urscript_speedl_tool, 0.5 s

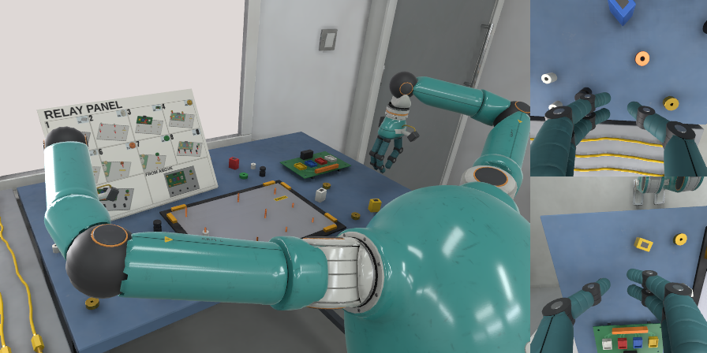R 386 504 1104, -1 100 0, -82 -1 -58, 21, tips 0 -19 145, 12 19 147, -12 19 147. L -328 559 694, 0 100 1, 58 1 -81, 21, tips 0 20 145, 12 -18 146, -12 -18 146. Base. Camera 623, 4 46 89, 100 -8 0

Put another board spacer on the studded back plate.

speedl(in_tool([0.000, 0.000, 0.000, 0.00, 0.00, 0.00]), a=5) # right
rq_move(212) # right
set_thumb([0.000, 0.000, 0.000]) # right
set_index([0.000, 0.000, 0.000]) # right
set_middle([0.000, 0.000, 0.000]) # right
speedl(in_tool([-0.029, -0.001, -0.001, 0.00, 0.00, 0.00]), a=5) # left
rq_move(212) # left
set_thumb([0.000, 0.000, 0.000]) # left
set_index([0.000, 0.000, 0.000]) # left
set_middle([0.000, 0.000, 0.000]) # left
set_base([0.000, 0.000, 0.000])
